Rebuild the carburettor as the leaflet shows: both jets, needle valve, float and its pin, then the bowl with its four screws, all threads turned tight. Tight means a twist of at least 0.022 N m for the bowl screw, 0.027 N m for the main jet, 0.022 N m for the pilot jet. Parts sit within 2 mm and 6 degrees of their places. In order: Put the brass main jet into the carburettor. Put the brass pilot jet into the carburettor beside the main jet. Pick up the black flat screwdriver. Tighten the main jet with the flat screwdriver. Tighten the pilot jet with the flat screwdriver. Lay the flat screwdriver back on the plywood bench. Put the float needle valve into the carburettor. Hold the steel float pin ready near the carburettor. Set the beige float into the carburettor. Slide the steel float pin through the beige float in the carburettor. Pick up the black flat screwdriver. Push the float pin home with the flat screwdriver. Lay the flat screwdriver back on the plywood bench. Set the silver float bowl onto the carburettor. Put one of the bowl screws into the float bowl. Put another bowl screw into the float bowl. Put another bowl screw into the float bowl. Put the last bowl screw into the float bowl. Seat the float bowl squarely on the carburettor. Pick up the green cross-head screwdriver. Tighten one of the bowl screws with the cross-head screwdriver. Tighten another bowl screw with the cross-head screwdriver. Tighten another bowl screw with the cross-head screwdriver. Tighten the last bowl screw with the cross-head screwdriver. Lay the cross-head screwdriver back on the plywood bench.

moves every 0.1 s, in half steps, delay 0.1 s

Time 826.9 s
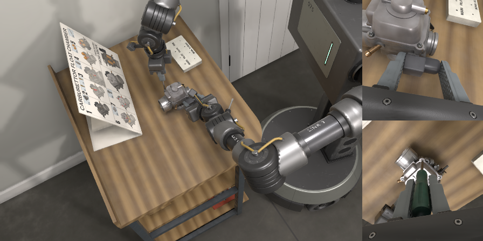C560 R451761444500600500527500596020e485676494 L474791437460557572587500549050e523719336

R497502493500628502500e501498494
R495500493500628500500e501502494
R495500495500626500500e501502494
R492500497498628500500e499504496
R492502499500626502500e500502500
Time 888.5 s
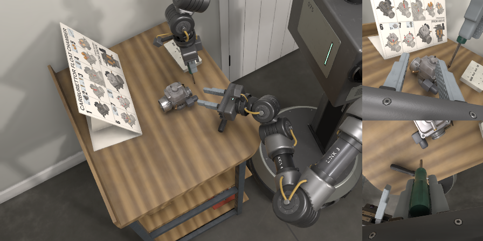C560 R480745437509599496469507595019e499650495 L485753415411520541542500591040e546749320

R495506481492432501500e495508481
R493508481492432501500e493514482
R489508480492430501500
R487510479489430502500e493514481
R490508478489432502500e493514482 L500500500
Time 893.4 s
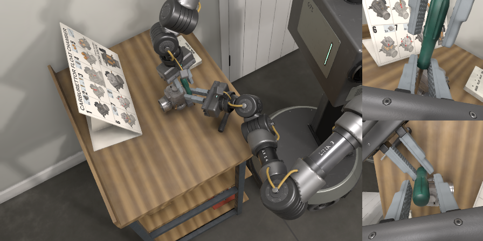C560 R473744420517598492426507433034e499655480 L473755420411519541542499591017e538741324

hold
hold
hold
R502500500
R502500500500500500466
hold
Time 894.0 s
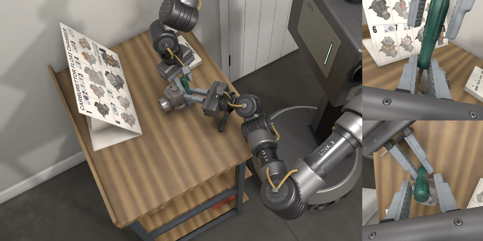C560 R473743420517598492429507430034e499654479 L473756420411519541542499591017e538741324

hold
hold
hold
hold
L500500500500500500521
hold
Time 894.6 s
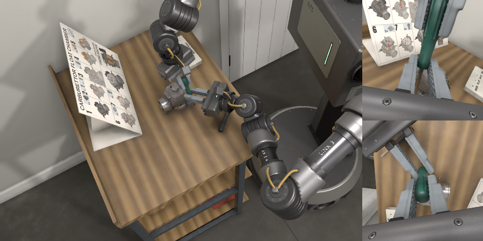C560 R473743420517598492429507430018e500654479 L473756420411519542542499591017e538741324

hold
hold
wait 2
R500498500 L509496496
L524494490
L540490483
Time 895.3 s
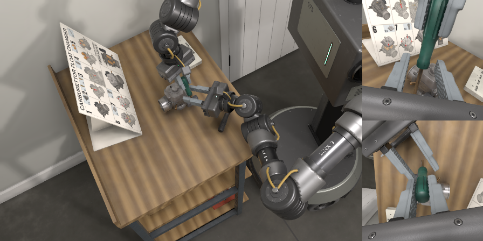C560 R473743420517598492429507430018e499654479 L473755420411519542542499591038e538741324

L553490477
L553488475
L544490480
L529492487
hold
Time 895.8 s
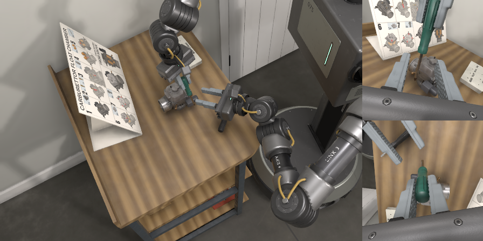C560 R473743420517598492429507430018e500654479 L485753415411519542542499591038e546748319

hold
hold
L500500500
L500498498498500500530
R495500505500502502500 L493498484493504495500e490416464
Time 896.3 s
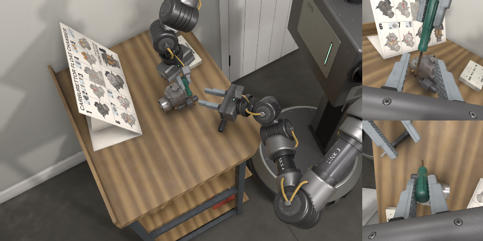C560 R473743420517598492429507430018e500654479 L486753414411520542542500591038e547748318

R490500512 L484498465488508488500e489344439
R478502522501502504500e492506513 L474500442481514482500e503296429
R467506535505504507500e489510514 L470502428476518477500e519306440
R458508543504504509500e484512520 L470506419470522474500e532338457
R445510557506506511500e479518527 L481516438468530476500e531388473
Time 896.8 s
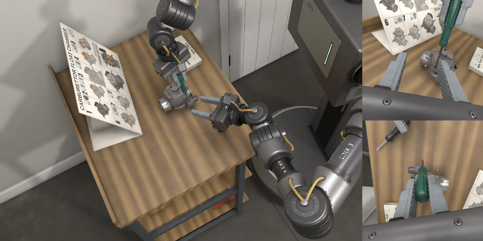C560 R469744425513599493427505432018e498655482 L481752404418534547551507585055e547718307

R437512566508506514500e476522532 L495530471468542484500e516436489
R432516571508508514500e476524532 L513546519472548497500
R433514567508508514500e483516529 L522554561481550507500
R447512558506506511500e488512522 L520564591489544502500
R462506540504504509500e491510517 L506564601499532492500
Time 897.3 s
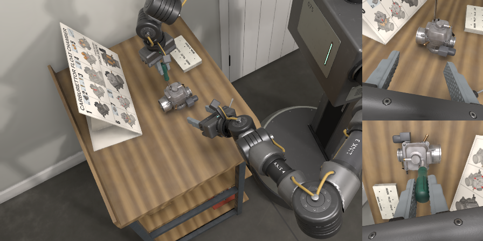C560 R452747442502600499423501437018e492660490 L482763407442550564580520556068e546707307

R480502521 L490564602504520478500
L479560592507510471500
L479554571507506473500
L486548546504502480500
L496550524
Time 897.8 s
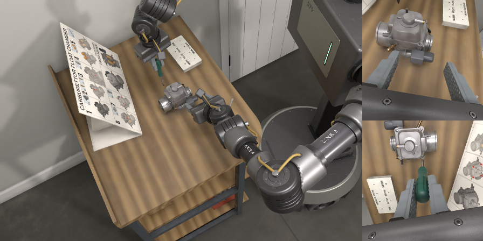C560 R450748445500600500422500437018e492661491 L478778427460557572588502548068e531715324

L499544508501500496500
L502532500
hold
hold
L500498500
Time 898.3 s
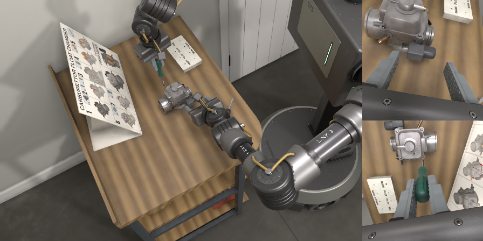C560 R450747445500600500422500437018e492661491 L478784428461558572588500548068e530719326

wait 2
L494508511
L486518522
L483524529
L483524529
L485522526
